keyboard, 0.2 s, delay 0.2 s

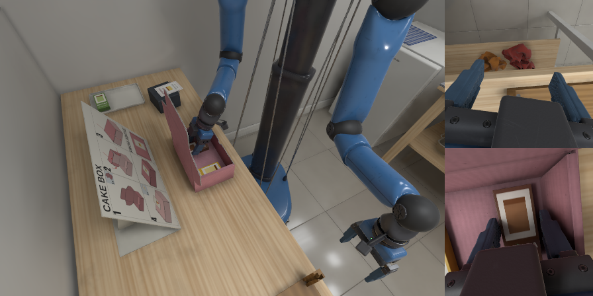R -93 714 590, -39 92 -7, -45 -12 89, 57. L 395 652 160, -9 99 -15, 25 -12 -96, 94. Base. Camera 745, 3 77 63, 100 -4 0

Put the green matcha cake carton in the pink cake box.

R> d9 r33 s3 k3 l1
